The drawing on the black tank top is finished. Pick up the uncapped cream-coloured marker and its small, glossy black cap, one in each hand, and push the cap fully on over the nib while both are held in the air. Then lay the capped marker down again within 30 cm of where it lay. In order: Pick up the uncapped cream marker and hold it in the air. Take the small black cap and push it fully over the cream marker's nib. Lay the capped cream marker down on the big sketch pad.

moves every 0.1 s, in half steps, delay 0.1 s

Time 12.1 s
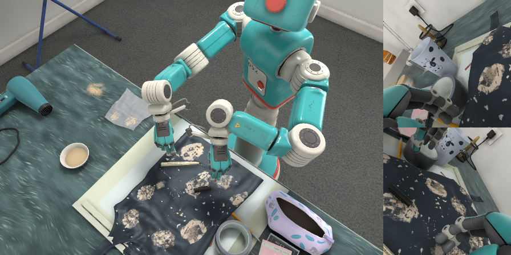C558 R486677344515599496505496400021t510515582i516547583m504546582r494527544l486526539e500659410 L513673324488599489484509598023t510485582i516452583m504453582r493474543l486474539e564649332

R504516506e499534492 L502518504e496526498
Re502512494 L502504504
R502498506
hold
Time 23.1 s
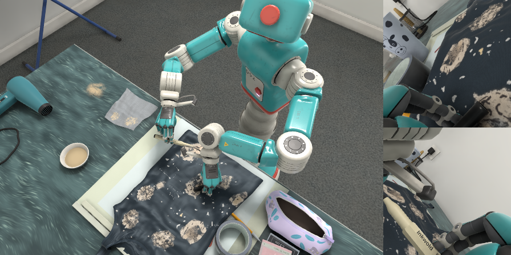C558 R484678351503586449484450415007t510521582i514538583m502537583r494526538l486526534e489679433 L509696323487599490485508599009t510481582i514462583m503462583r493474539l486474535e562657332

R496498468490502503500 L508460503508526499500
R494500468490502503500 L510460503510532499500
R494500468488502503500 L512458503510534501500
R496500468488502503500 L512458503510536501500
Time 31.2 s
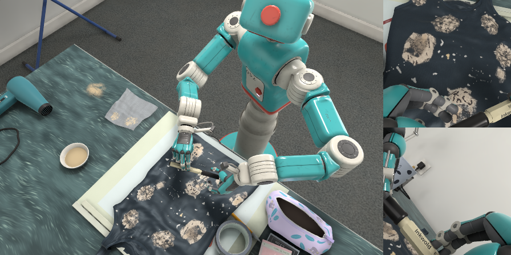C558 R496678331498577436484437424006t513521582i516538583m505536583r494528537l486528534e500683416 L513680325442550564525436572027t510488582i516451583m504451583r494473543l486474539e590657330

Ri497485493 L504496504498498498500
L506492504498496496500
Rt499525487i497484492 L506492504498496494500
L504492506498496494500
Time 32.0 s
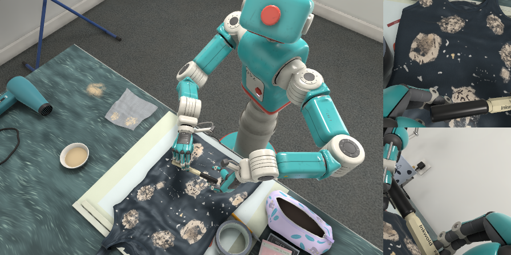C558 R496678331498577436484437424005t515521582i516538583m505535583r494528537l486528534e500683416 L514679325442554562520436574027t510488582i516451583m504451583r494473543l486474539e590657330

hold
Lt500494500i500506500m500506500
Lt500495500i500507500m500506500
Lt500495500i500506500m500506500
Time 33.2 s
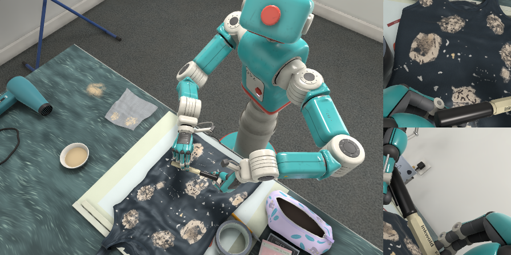C558 R496678331498577436484437424006t513521582i515538583m504535583r494528537l486528534e500683416 L514679325442553562520436574000t510472582i516467583m504467583r494473543l486474539e590657330

L502500504t501491497i499505498m500505498r500500499l500500499
L504502506t500503501i500499500m501498501r500500501l500500501
L508504505t500506502i500496501m501494502
L516502503t500507501i500495500m501492501
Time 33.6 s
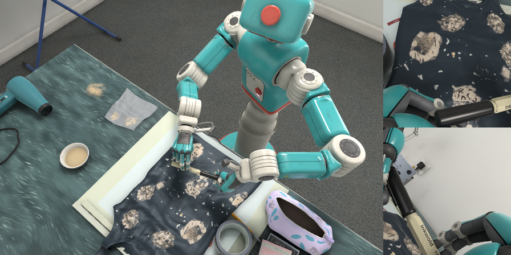C558 R496678330498577436484437424006t513521582i516538583m504536583r494528537l486528534e500683416 L514680325442553562520436574000t510471582i516467583m504469582r494473542l486474538e590657330

L518498501t500512501i500491500m500487501r500500501
L516496499t500515500i500485500m500485500
Ri497487495 L510498499i500488500
Ri497489495m499487493 Lt500506499
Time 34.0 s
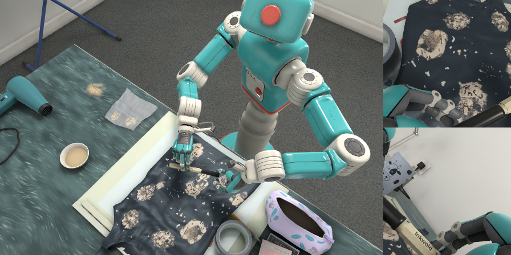C558 R496678331498577436484437424006t508521582i516537583m504538584r494528537l486528534e500683416 L517680325442553562520436574020t510484583i516455583m504454583r494473543l486474539e593657331

Rt504525488i497491496m499485491 Li499498500
Rt507524489m498483490
Rt510524489m497481489
Li500499500m500501500
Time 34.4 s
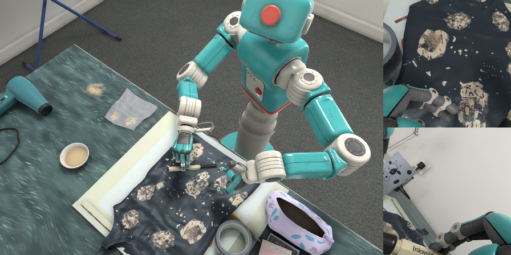C558 R496678331498577436484437424005t505522581i516535583m505539584r494528537l486528534e500683416 L518680325442553562520436574027t510488582i515451583m504450583r494473543l486474539e594657331

Rt510525488i498491496m498482489 Lt499505501i499494501m500507497
Ri497489495m499485491 Lt499512501i497487500m499515486
Rt504526487m499487492 Lt500517500i496483499m500519474
Lt501515499i496486498m501513471
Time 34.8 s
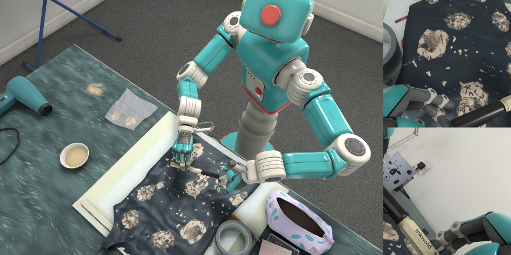C558 R496678331498577436484437424006t513520582i517537583m504536583r494528537l486528534e500683416 L518680325442553562520436574034t509496583i514441584m503462574r494473543l486474539e594657331

Li497493498m501506483
Lt500504499
Lm500500497
hold
hold
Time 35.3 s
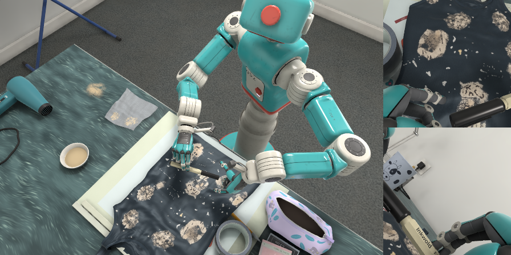C558 R496678331498577436484437424006t513520582i516537583m505536583r494528537l486528534e500683416 L518680325442553562520436574047t510508581i510431582m504472550r494473543l486474539e594657331

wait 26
Rt501527487i498489496
hold
hold
Ri496490496m498487492
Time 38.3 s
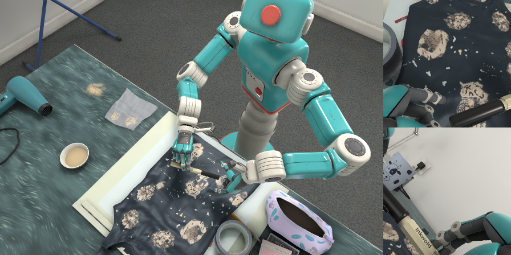C558 R496678331498577436484437424006t513521582i518538583m505536583r494528537l486528534e500683416 L518680325442553562520436574047t510508581i510431582m504471549r494473543l486474539e594657331

L502498502500500502500t500486501i500516501
L500498502502498504500t500485501
Rt501526487i497488495m499489494 L498496502503492510500t500487500i500513500
Ri497486494 L498496502503486516500t500491500i500507500
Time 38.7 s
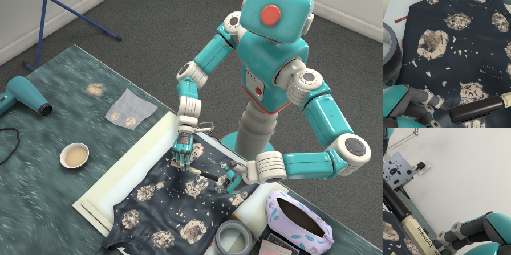C558 R496678331498577436484437424006t513521582i516539584m504536583r494528537l486528534e500683416 L518680324441552562520436574030t510498582i510443583m504471549r494473543l486474539e594657331

Rm499488493 L498498502506484520500t500492500i500505500
Rm497485491 L498498502506484520500t500494500i500505500
L496496502506484522500t500498499i501507499
Rm499488493 L496496502506482522500t500498500i500502500
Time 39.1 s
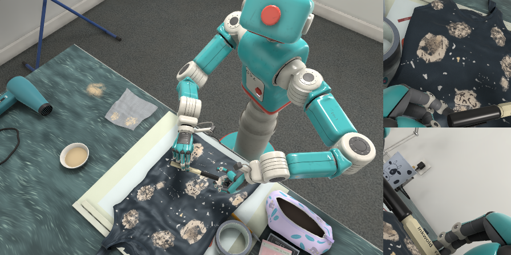C558 R496678331498577436484437424006t513521582i515538584m504536583r494528537l486528534e500683416 L517679324429542556521436574016t510487582i510451583m504471549r494473543l486474539e598657332

Rm500490494 L496496502506482522500t500494499i500506499
L496498502506484522500t501485496i501513496m500500498r500500498l500500499
L496498502505486518500t500501500i500498500m499500500r499500500l500500501
Rt500525487m502494497 L498498502503490512500t500505501m500500501r500500501l500500501
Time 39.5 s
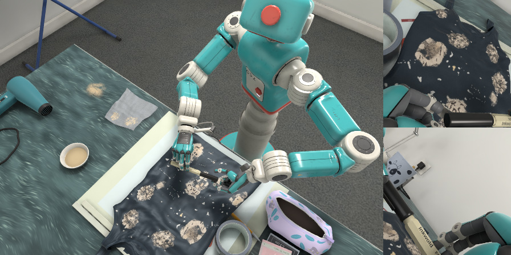C558 R496678331498577436484437424006t512521582i515539584m501536583r494528537l486528534e500683416 L515678324416527548522436573005t510481581i510459581m504471548r494473543l486474539e601658333

L500498504500496506500
hold
Rt501524488i498485493m501489494
Rm501486493
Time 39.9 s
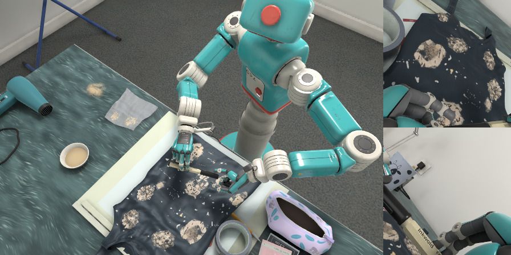C558 R496678331498577436484437424006t511522582i515539584m502538584r494528537l486528534e500683416 L515678324413521545522436573012t510485582i510453582m504471549r494473544l486474540e602658334

Ri498484493m502487494
Ri500482491m503491495 L500498504500496500500
Ri499483492m502490494 L500500506502492500500
Ri497488495m501488493 L501500508504486500500
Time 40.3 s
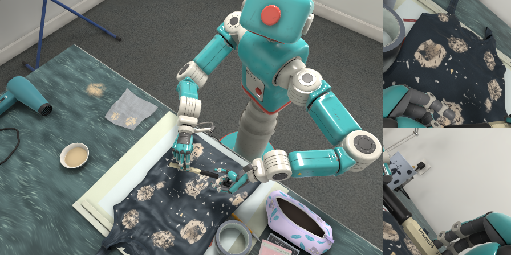C558 R496678330498577436484437424006t511522582i517538583m502538584r494528537l486528534e500683416 L515678324413521544521436574013t510486582i510453582m504471549r494473544l486474540e602658334

Rm499484491 L499502510504480500500
Rt504524488m498482489 L495500512504482500500
Rt506524488i496492497m496480488 L491500511502490500500
Rt507524488i496493497m498481489 L490500507
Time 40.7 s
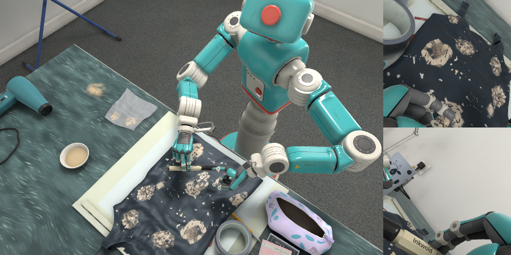C558 R496678331498577436484437424006t507522582i518536583m505539584r494528537l486528534e500683416 L514679325408520534512434574013t510486582i510453582m504471549r494473544l486474540e602658334

Rt507525488i496491497m499484491 L494498504
Ri497488495m500486492 L496498504
hold
Rm499485491
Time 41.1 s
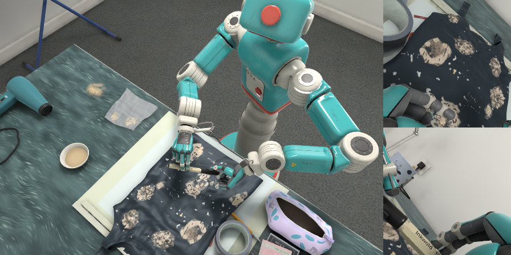C558 R496678331498577436484437424006t510522582i516538584m504538584r494528537l486528534e500683416 L513679325408520533511433574013t510486582i510453582m504471549r494473544l486474540e600658333

hold
hold
Rt505523489i497490496m499486492 L504498504
Rt504522490i497491496m499487492 L508498503
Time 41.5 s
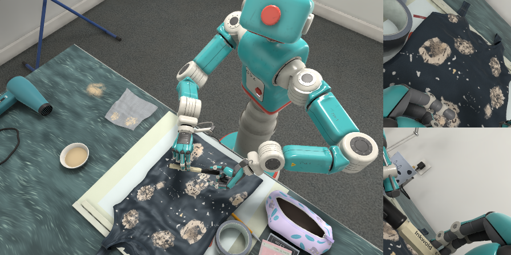C558 R496678331498577436484437424006t511521582i517537583m504538584r494528537l486528534e500683416 L512679325408520533511433574013t510486582i510453582m504471549r494473544l486474540e600658333

Rt504521491i497492497m499487493 L510498501
Rt504520492m499488494 L510500501
Rt504519492m500490495
Rm499489493 L502498504
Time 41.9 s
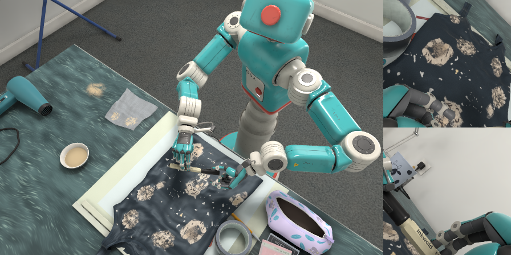C558 R496678331498577436484437424007t512521582i517538584m504537584r494528537l486528534e500683416 L514679325408520533511433574013t510486582i510453582m504471549r494473544l486474540e602658334

Rm498488493
Rt501518493i497490496m501492496
Rm502497499
hold
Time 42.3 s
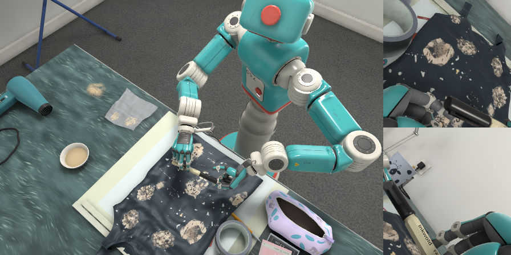C558 R496678331498577436484437424006t515521582i517539584m502535582r494528537l486528534e500683416 L514679325408520533511433574013t510486582i510453582m504471549r494473544l486474540e602658334

Rt498518493m500493496
hold
hold
hold
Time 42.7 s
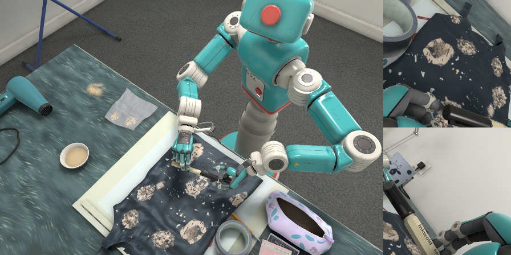C558 R496678331498577436484437424006t514521582i517539584m504536583r494528537l486528534e500683416 L514679325408520533511433574013t510486582i510453582m504471549r494473544l486474540e602658334

Rt497517493m499492496
hold
hold
hold
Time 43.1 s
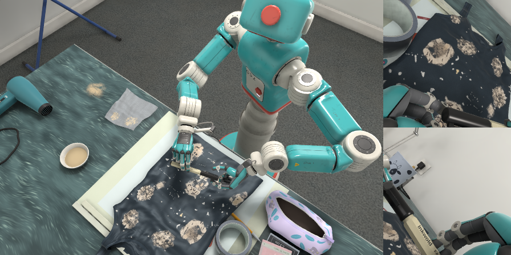C558 R496678331498577436484437424007t513521582i517539584m504536583r494528537l486528534e500683416 L514679325408520533511433574013t510486582i510453582m504471549r494473544l486474540e602658334

hold
hold
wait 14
Rt498517493m500493496
hold
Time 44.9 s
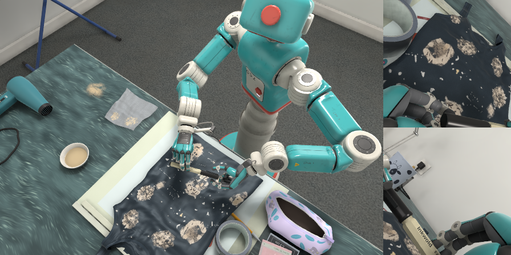C558 R496678331498577436484437424007t513521582i517538584m503536583r494528537l486528534e500683416 L514679325408520533511433574013t510486582i510453582m504471549r494473544l486474540e602658334

hold
hold
Rm500490495
hold
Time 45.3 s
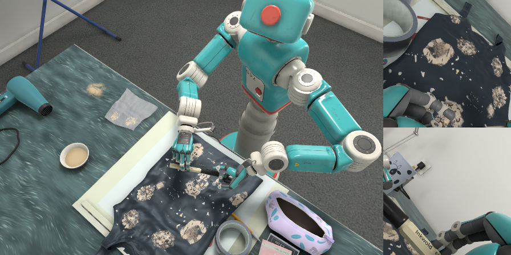C558 R496678331498577436484437424007t510521582i517538583m504538583r494528537l486528534e500683416 L514679325408520533511433574013t510486582i510453582m504471549r494473544l486474540e602658334

hold
hold
Rt502518494i498492497m498489495
Lt500504500i500496500
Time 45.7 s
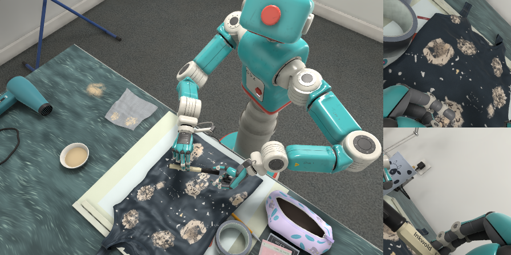C558 R496678331498577436484437424007t510521582i516537583m505538583r494528537l486528534e500683416 L514679325408520533511433574013t510486582i510453582m504471549r494473544l486474540e602658334

L504498502t500512500i500488500
Rt503518493m501491496 L508498501
L514498499i500493500
R500498504502500498500 L522496496496500500500
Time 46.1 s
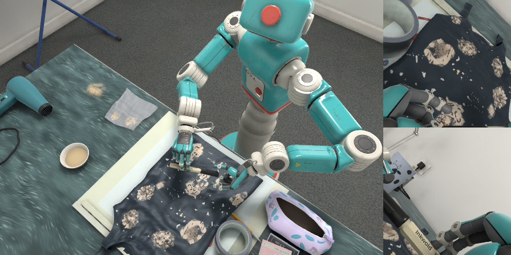C558 R496678331498577436484437424007t511520583i517537583m503537584r494528537l486528534e500683416 L515679325408520533511433574027t510494582i510443582m504471549r494473544l486474540e602658334

R500498506506502496500t501518493m499490495 L522494496490504501500
R499498508508506493500 L514494499484508503500
R499496510511508489500 L506492500478512504500
R497496510515508487500m497489494 L500490500472516504500
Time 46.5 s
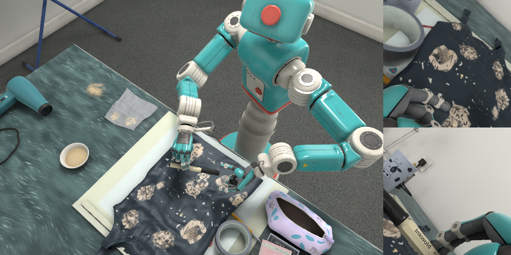C558 R496678331499579439482439423007t512520583i517537583m506537584r494528537l486528534e500682416 L519678324408521533513437576031t510497582i510441582m504471549r494473544l486474540e606657336

R497496510517508487500 L496490500470516506500
R497498510519508487500 L494492502468516506500
R497498510519508487500m499491495 L494492502468516504500
R497498512517508485500e491474493 L494490502468516504500
